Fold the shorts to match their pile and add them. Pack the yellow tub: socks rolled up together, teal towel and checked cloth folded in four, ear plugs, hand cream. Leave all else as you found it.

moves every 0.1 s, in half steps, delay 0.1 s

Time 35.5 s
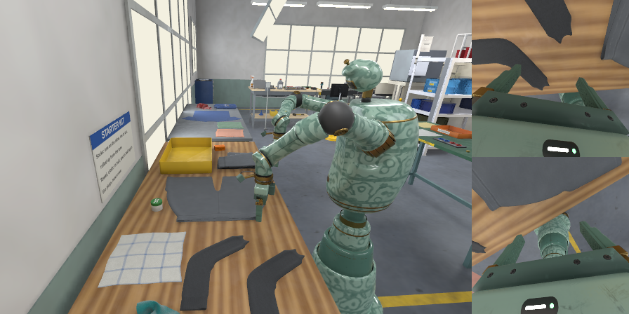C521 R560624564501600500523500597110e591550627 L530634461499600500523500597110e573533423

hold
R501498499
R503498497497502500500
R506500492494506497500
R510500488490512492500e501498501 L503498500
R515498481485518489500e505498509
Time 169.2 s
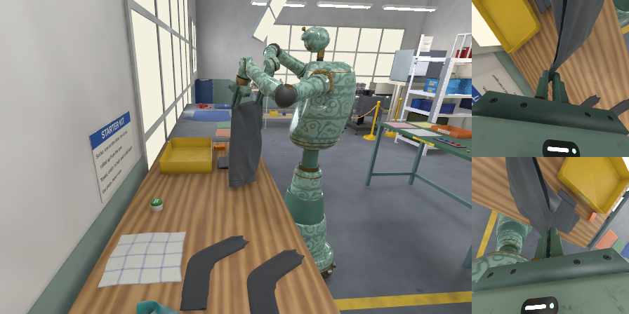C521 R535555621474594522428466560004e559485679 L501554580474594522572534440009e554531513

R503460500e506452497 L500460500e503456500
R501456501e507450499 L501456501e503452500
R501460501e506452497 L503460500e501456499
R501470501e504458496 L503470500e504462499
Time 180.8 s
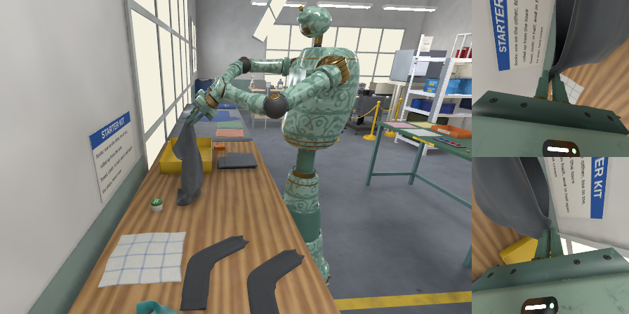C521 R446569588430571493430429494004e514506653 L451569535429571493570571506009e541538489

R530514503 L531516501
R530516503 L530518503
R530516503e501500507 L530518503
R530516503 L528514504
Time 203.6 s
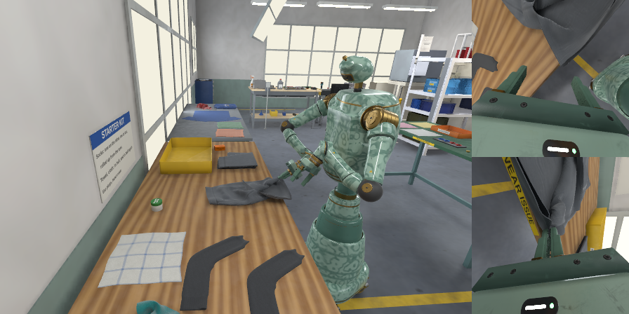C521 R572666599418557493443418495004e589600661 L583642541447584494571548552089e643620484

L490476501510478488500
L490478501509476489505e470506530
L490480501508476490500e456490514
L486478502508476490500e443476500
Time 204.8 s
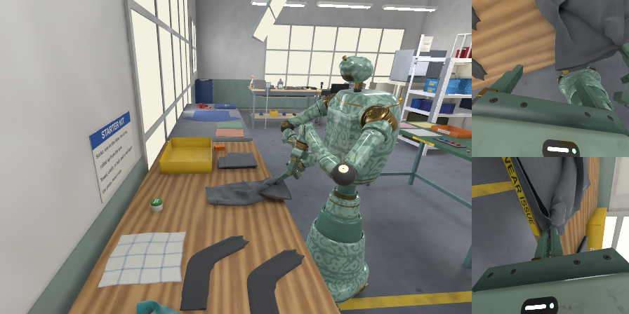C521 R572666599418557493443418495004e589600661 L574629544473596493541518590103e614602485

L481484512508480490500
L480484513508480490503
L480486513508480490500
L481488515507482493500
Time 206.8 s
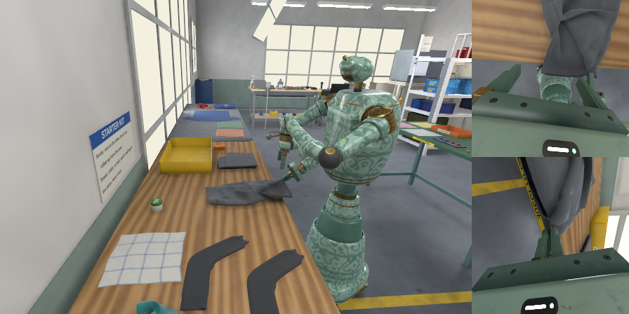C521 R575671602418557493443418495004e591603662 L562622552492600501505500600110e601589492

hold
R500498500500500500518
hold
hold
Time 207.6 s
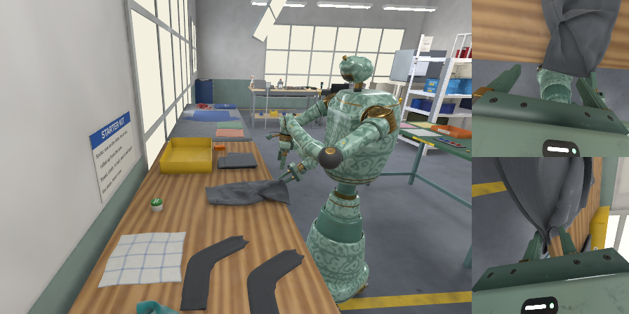C521 R575671602418557492443418495033e591603662 L562622552492600501505500600110e601589491

R511492501
R523484501500500500506
R535476503
R539472505
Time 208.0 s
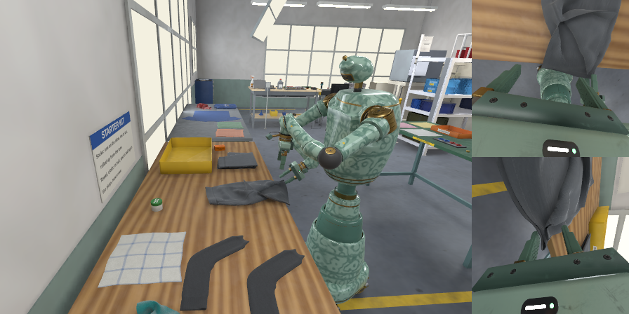C521 R578669602418557492443418495044e592604663 L562622552492600501505500600110e601589491

R528478504501500501500
hold
hold
hold
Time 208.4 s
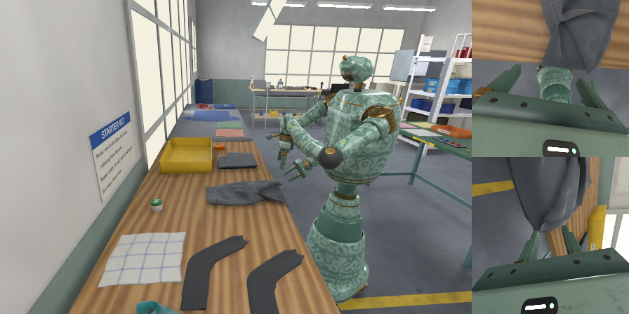C521 R583665603418557492443418495044e595606666 L562622552492600501505500600110e601589491

R501500499
hold
hold
R501502499
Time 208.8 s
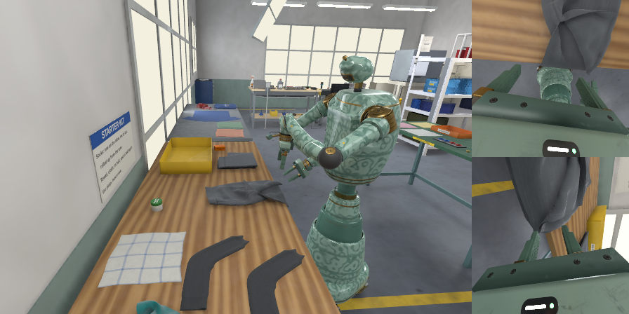C521 R583666602418557492443418495044e595607665 L562622552492600500505500600110e601589492

hold
hold
hold
R501488513499502493504 L501504501500508500500
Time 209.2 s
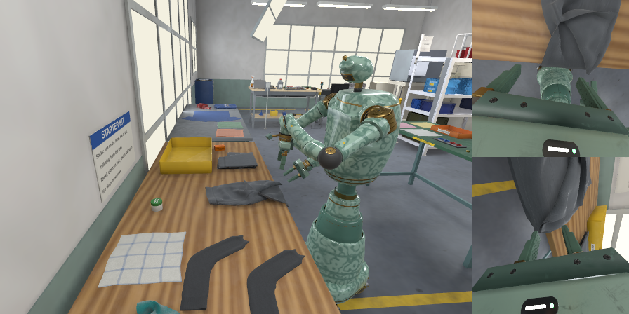C521 R583666602418557492443418495044e595607665 L562622552492600500505500600110e601589492

R500476521496504484509 L501506504500518500500
R499474525497504481500 L501508507500522500500e504520510
R497474527498504483504 L501508507499524499500e504520513
R497474527498504480500 L501508507499524499500
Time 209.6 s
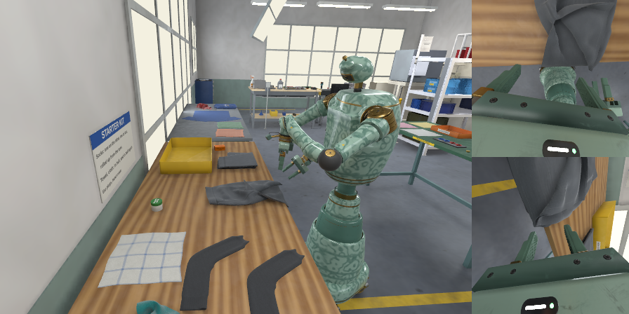C521 R583662607425565493435424497057e594602671 L562623553492600501518500598110e601591493

R496474528498506480505e486454532 L500508506500524500500
R494476529498506480500 L501510507501524499500
R494476529497506479506 L501510507499524499500
R494474529498506477500 L501510507499526499500
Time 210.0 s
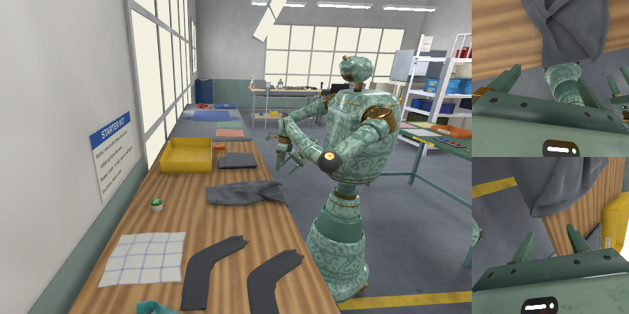C521 R582656613435576495424435502068e591593678 L562625554494600503536500593110e602595495

R492474529498506477505 L500510508500528500500
R490476531498506477500 L500510508500528500500
R489478532495506477506 L502510509499528499500e500502506
R491478532495504477500 L502510509499528499500e498502504
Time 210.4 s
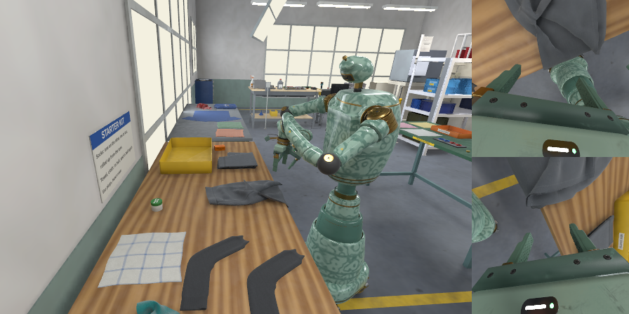C521 R580651620449586496414450506079e591582687 L562628556495600503555500584110e603597497

R490478531494504478506 L501510507499528499500e501508507
R486480529490502480500 L501512507499528499500e500504506
R482480527485500481506 L500512508499528499500e497496503
R478480526485500481500 L500510508499528499500
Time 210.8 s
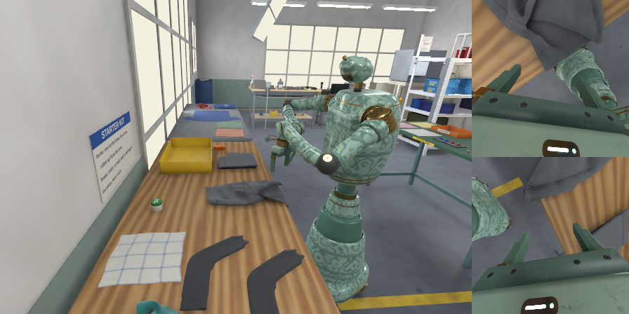C521 R577647626464593491407465511091e596572698 L562631558497600503572500570110e602598499

R475482526487500482505 L501510507497528500500
R473484524485500484500 L501510507497526500500
R471484524487502485505 L501510507499524499500
R471486524487502485500 L500510506499524499500
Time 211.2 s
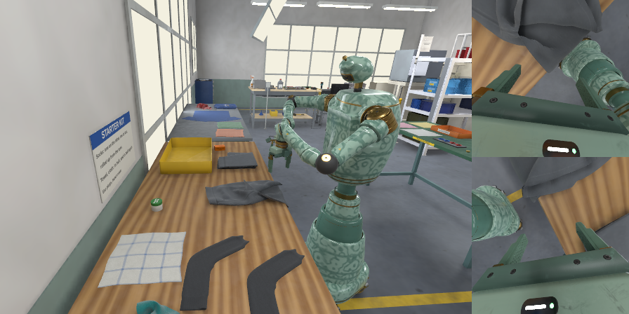C521 R571643632476595481403479515101e604565706 L562633559498600502584500554110e602599501

R471486521488500484504 L500510506500524500500
R469486520488500487500 L501510507500524500500
R469488520488500487505 L501508504497522500500e496496504
R469490520489500485500 L500508506497522500500e494494503
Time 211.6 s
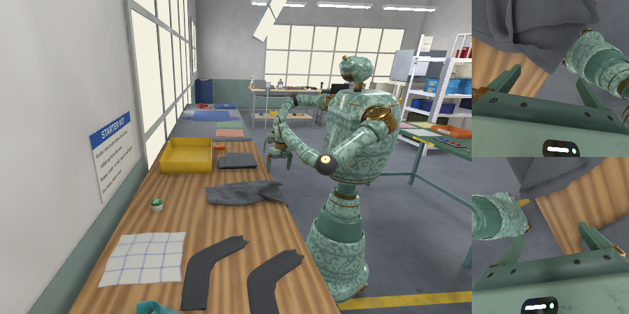C521 R565640636487595472402492517110e607562709 L562635561499600502593500537110e603601503

R470492517489500488500 L500508506499520499500e498502507
R481494509493500493500 L501506504499512499500
L501500501
hold
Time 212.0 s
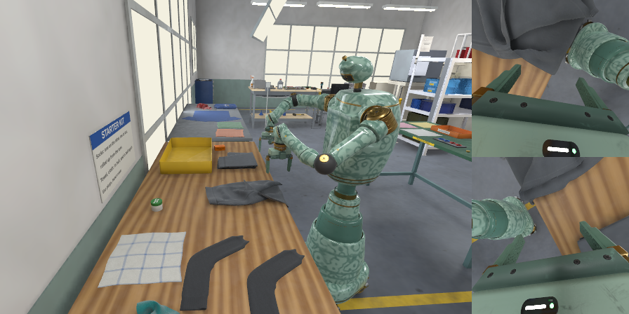C521 R559639639495594466401500517110e607562709 L562637562500600500597500526110e602600504

hold
hold
hold
R500500503
hold
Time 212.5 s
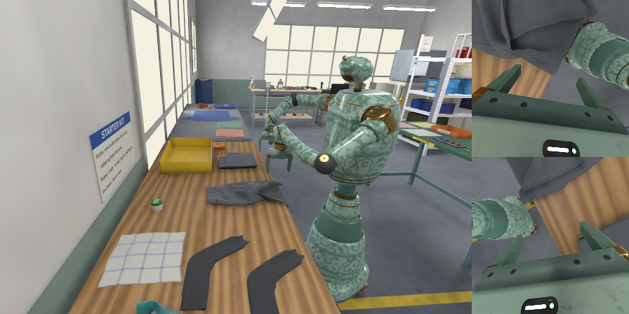C521 R559639639494594466401500517110e607562709 L562637562500600500596500526110e602600504

hold
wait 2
B503499500
B507498500
B511497500
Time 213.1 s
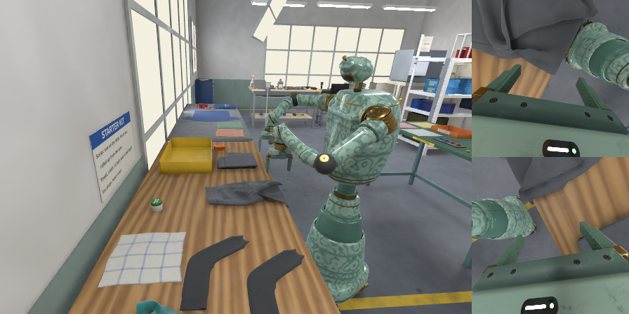C521 R559639640494594466401500517110e607562710 L562637562500600500596500526110e601600504

B515496500
B518495500
B520494500
B522493499
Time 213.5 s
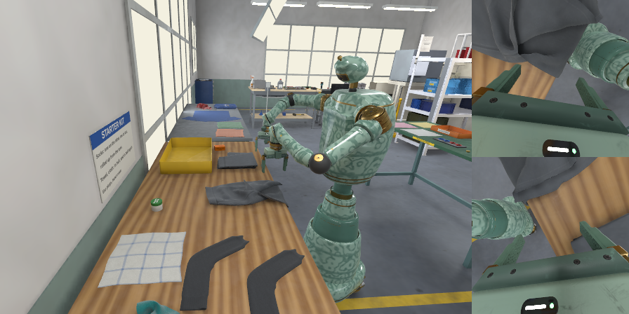C521 R553639641494594466401500517110e601562711 L555637563500600500596500526110e595600505

B524492499
B526492500
B527492500
B528492500
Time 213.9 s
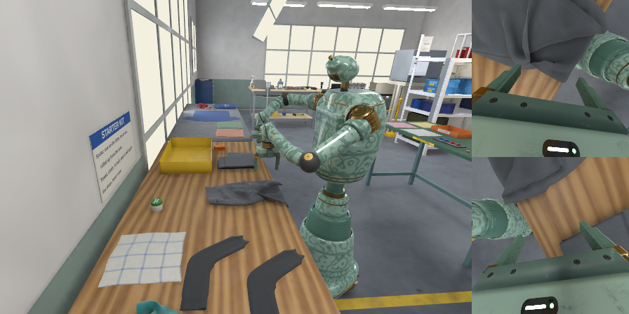C521 R542639643494594466402500517110e590562713 L545637566500600500596500526110e584600508

B528492500
B526492500
B525492499
B524493499
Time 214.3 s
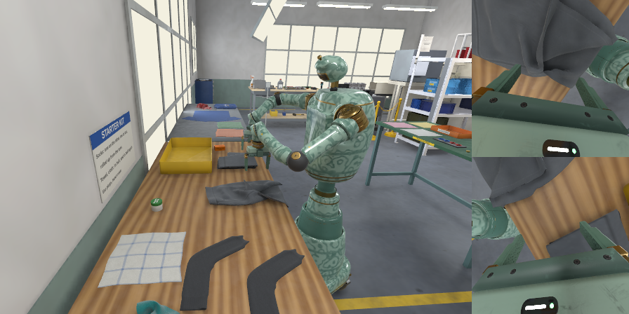C521 R530639646494594466402500517110e578562716 L532637568500600500596500526110e572600510

B522494500
B519495500
B515495500
B512496500
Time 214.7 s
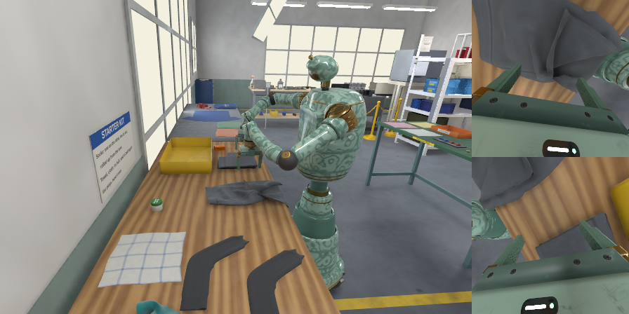C521 R520639648494594466402500518110e568562717 L522637570500600500597500526110e562600512

B509497500
B505499500
R501498499
hold
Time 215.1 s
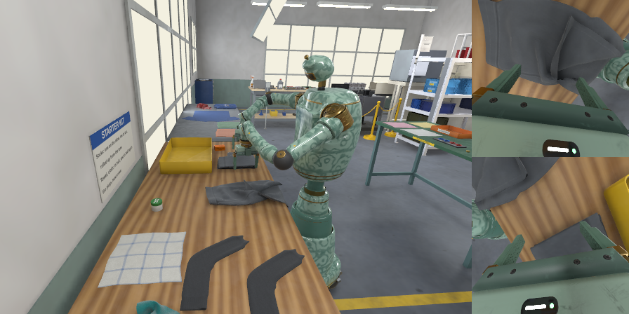C521 R516639649494594466402500518110e564562718 L518637571500600500597500526110e558600513

hold
hold
hold
hold
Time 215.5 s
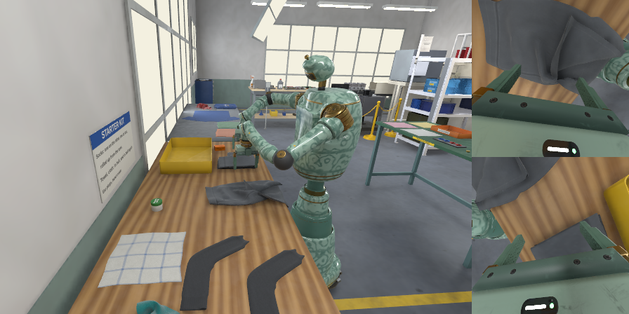C521 R516639649494594466402500518110e564562718 L519637571500600500597500526110e558600513

hold
hold
hold
R501496501 L502508517500502500493
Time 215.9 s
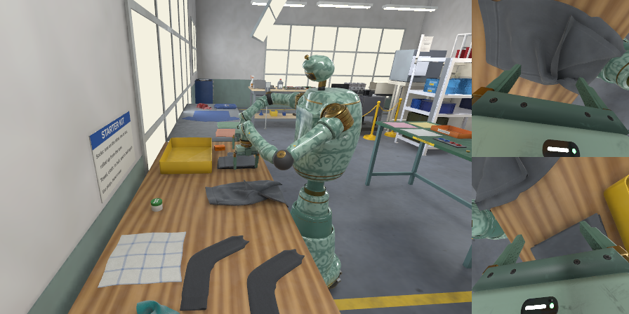C521 R516639649494594466402500518110e564562718 L519637571500600500597500526110e558600513

R503494500 L504518534500506500485
R504494502499500501500 L505524541500508500500
R504496504 L502526541500508500492
R507494505497500500500 L504528540501506501500
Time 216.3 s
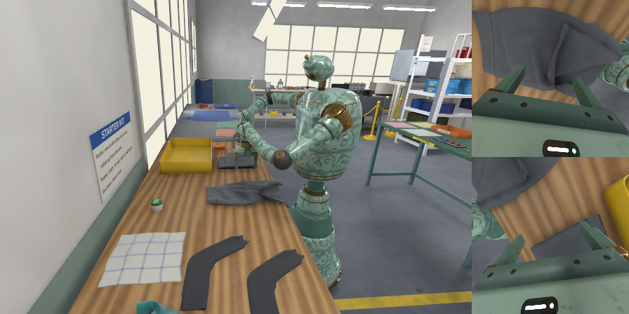C521 R517638649494594466402500518110e565562719 L519641578501600500598500522087e558602518

R507494505 L504532540501506501491
R508494506 L503534538500508503500e514524542
R508494509 L503536536500510500491e515524540
R509496510499498501500 L503538533500508500500
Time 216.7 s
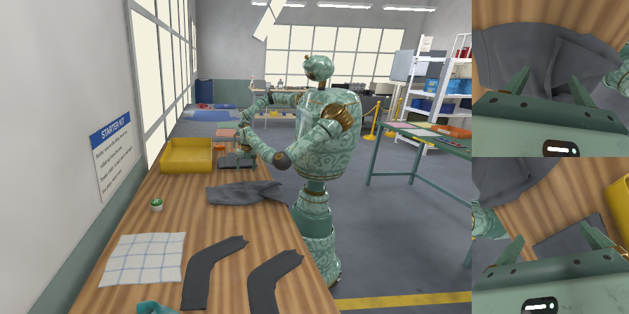C521 R518637650494593465402500518110e567561720 L520648586500600500599500516069e560607527

R509498510 L502540528501508501491
R512498510497500500500 L500542524501508501500
R512498510 L500542521501508501500
R511498512497502500500 L499542517
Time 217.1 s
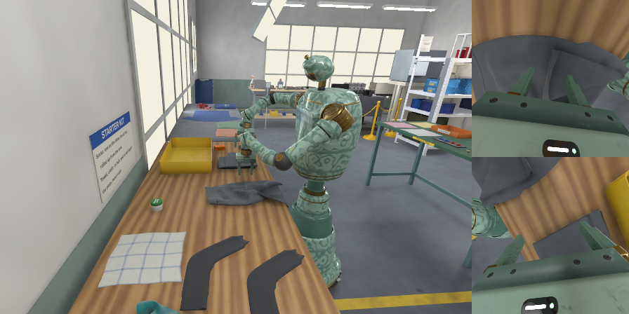C521 R520636653494593463401500517110e571561722 L520658592501600500599499510060e563611534

R511498512496504501500 L499542514500502503497
R512498513496506501500 L499542511
R515498516496504501500 L499542511
R515498516496504501500 L500542508
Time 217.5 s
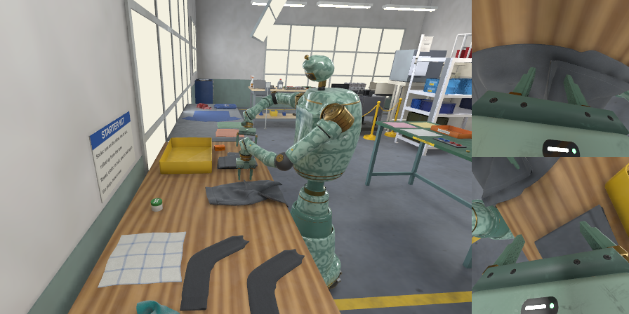C521 R523636656492592461402500520110e575562725 L520667595500600499600500509057e565612539

R513500515496504501500 L500538503
R508500509 L499524501
L500508500501500501503
L500498500500500500503
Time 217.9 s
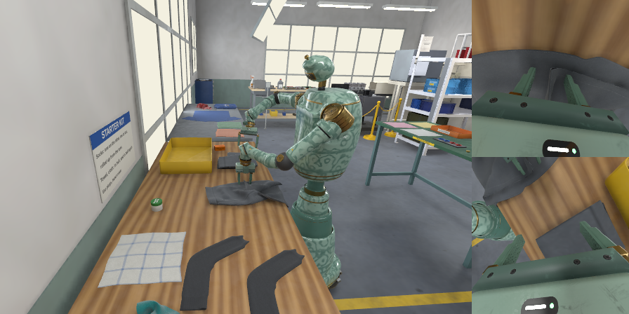C521 R525636658490591459402500522110e580562727 L519674596500600500600500509057e566613541

L500498500500500500495
hold
hold
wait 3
L501500499
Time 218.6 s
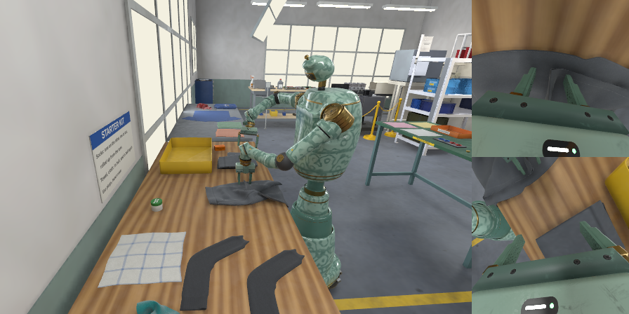C521 R525636658491591459402500522110e580562727 L519674596500600500600500509055e566613541

hold
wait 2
L500500500500500500491
hold
hold
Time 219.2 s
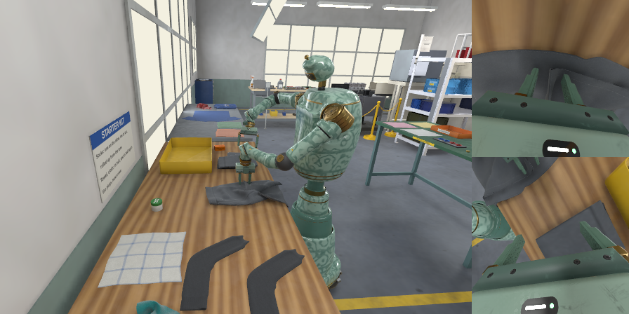C521 R525636658491591459402500522110e580562727 L519674596500600500600500509046e566613541

hold
L501498499500500500491
hold
hold
hold
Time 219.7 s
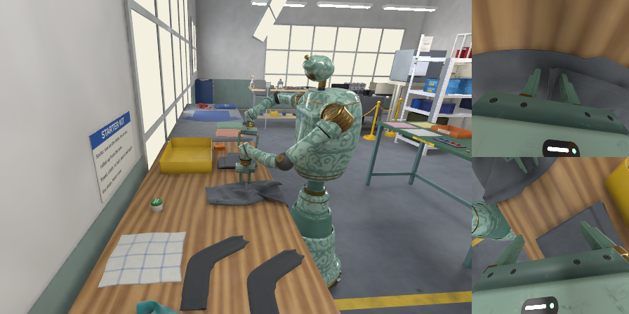C521 R525636658491591459402500522110e580562727 L519674596500600500600500509037e566614541

L500500500500500500491
hold
hold
hold
L501498501500500500491
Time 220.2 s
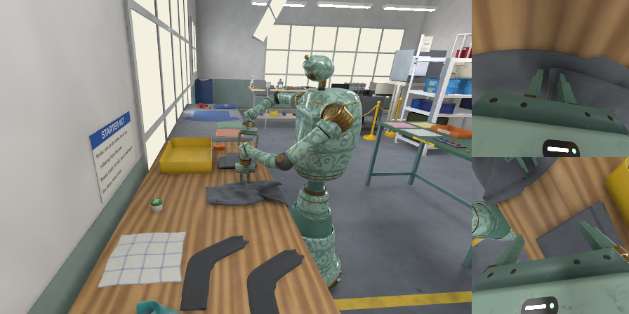C521 R525636658491591459402500522110e580562727 L519674596500600500600500509028e566613541

hold
hold
hold
L501500499500500500492
hold
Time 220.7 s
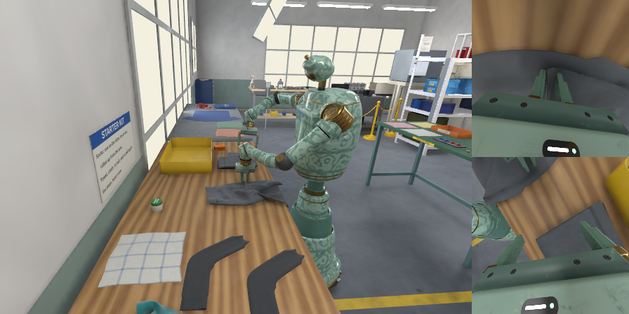C521 R525636658491591459402500522110e580562727 L519674596500600500600500509019e566613541

hold
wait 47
L500498500500500500494
L500498500500500500494
hold
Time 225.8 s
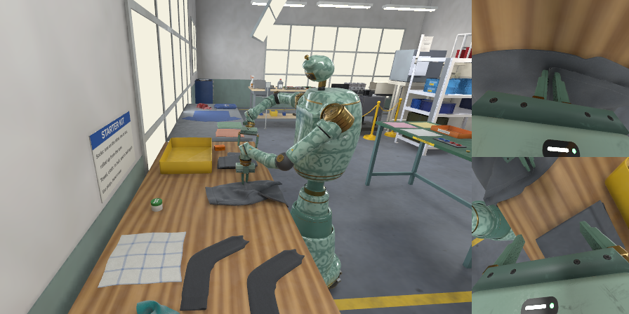C521 R525636658491591459402500522110e580562727 L520674596500600500600500509004e566613541

hold
hold
hold
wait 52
L502484493504500504500
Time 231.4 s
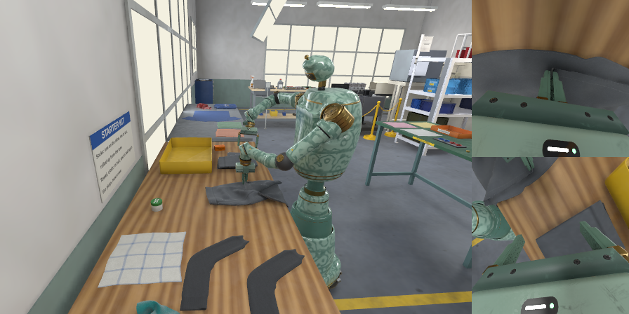C521 R525636658491591459402500522110e580562727 L520674596500600500600500509003e566613541

L505466487508500509500
L508460482509500510500
L508462479509498510500
L508462476509498510500
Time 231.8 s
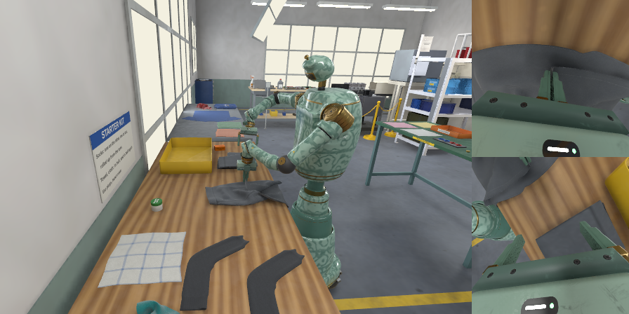C521 R525636658491591459402500522110e580562727 L520668594494600504599505509003e567615534

L508464476509500510500
L510468472512500513500
L510468469513500515500
L510466466513500515500
